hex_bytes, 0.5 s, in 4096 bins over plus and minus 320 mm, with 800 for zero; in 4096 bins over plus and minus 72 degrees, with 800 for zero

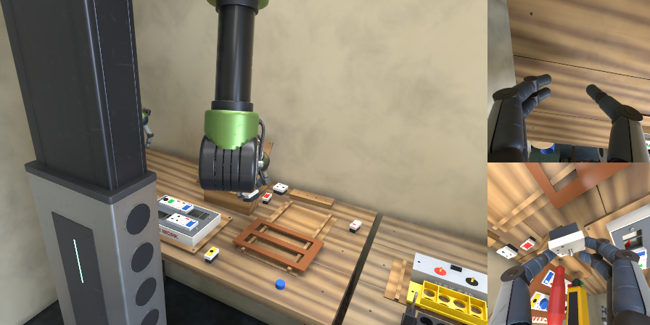R 34 555 1003, -13 95 30, -84 5 -53, 34, tips 0 -26 145, 12 29 147, -12 22 146. L -416 553 1383, 0 100 0, 91 0 -41, 53, tips 0 36 146, 12 -34 146, -12 -35 147. Base. Camera 676, 1 41 91, 100 -3 0

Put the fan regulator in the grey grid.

6B8AA38CF66266B733D89800800800800800800800800800800800800800800800942800800800800800800800800800800800800
